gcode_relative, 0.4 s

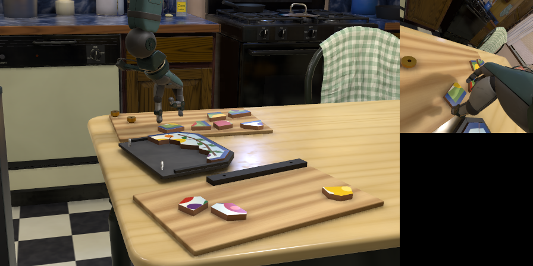R 343 316 802, 4 -3 -100, 64 77 0, 46, tips 15 5 124, 15 89 125, 7 43 74. Base. Camera 409 -1138 1198, 1 96 -29, 100 0 2

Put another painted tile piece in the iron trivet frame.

G91 G1 X0.7 Y-0.2 Z-22.7 A-0.1 B-0.1 C0.4 S46.0
M100 (thumb) -0.1 1.2 0.0
M100 (index) 0.0 -1.1 0.0
